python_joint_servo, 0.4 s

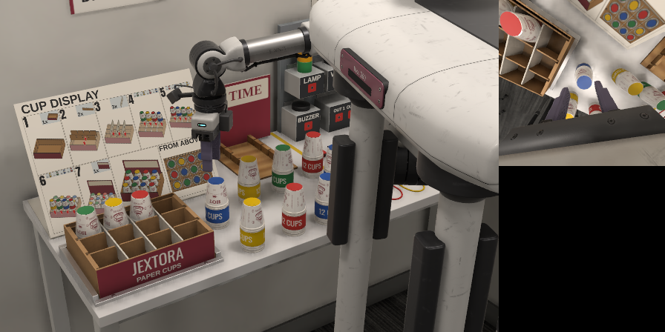R joints 18 106 -90 112 -75 84 31, 597 286 162, 0 1 -100, 88 -47 0, 47. Torso joints 632. Base. Camera -751 534 869, 86 -21 -47, -25 -97 -1
arm.servo_j([0.323, 1.851, -1.566, 1.952, -1.312, 1.463, 0.538])
arm.gripper.move(0.047)
torso.move(0.632)
base.move(0.000, 0.000, 0.000)

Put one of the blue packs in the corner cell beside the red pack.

arm.servo_j([0.348, 1.846, -1.570, 1.975, -1.321, 1.455, 0.533])
arm.gripper.move(0.064)
